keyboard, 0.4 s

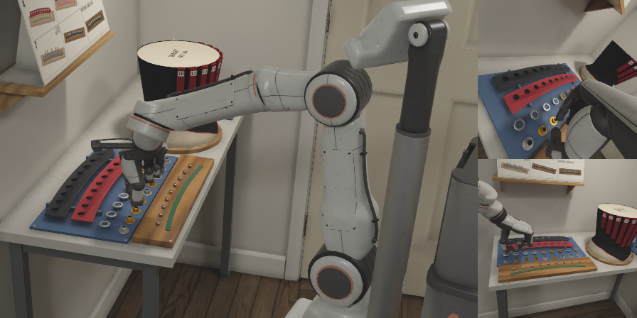R -196 894 1545, 1 100 0, -26 0 96, 6, tips 25 47 154, 25 87 156, 8 62 105, -14 57 94, -30 56 84. Base. Camera 955, 3 45 89, 100 -6 0

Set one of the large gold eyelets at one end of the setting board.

> f26 x1
